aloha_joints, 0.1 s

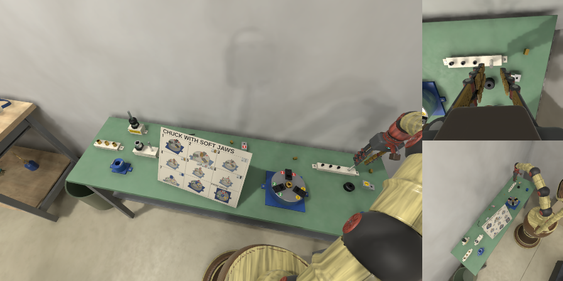R joints 34 42 20 61 0 56 -35, 650 -410 127, 1 0 -100, 1 -100 0, 36. Torso joints 319. Base. Camera 52 201 922, 57 13 -81, 21 -98 0
[0.588, 0.738, 0.349, 1.072, 0.007, 0.973, -0.604, 0.27, 0.319, 0.000, 0.000, 0.000]

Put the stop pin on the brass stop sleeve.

[0.586, 0.746, 0.352, 1.070, 0.007, 0.964, -0.602, 0.27, 0.319, 0.000, 0.000, 0.000]
